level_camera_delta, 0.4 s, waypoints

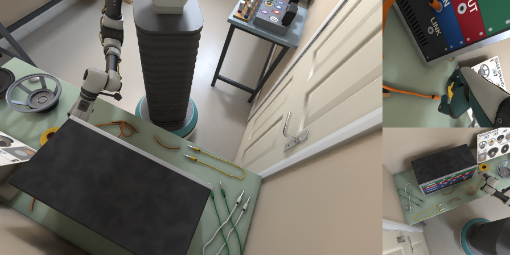R -384 769 392, -41 91 -3, -14 -9 -99, 13, tips 17 27 107, 18 67 108, 7 44 74, -10 40 66, -21 39 60. Base. Camera 1632, 11 88 46, 99 -12 0

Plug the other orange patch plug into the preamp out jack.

R471524503509456530501t500500500i500500500m500500500r500500500l500500500 B500500500
